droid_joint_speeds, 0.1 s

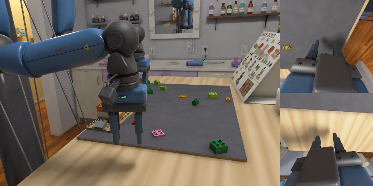R joints 3 -7 107 0 -100 -99, 378 -233 75, 0 0 -100, 100 10 0, 43. L joints -3 -16 114 0 -99 -94, 321 203 70, 0 0 -100, -99 13 0, 49. Torso joints 832. Base. Camera 497 -671 321, -18 94 -29, 98 18 -5

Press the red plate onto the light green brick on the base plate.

[-0.62, -0.03, -0.02, -0.01, 0.06, 0.79, 0.47, 0.65, 0.10, -0.14, 0.00, 0.04, -0.21, 0.47, 0.000, 0.000, 0.000, 0.00]
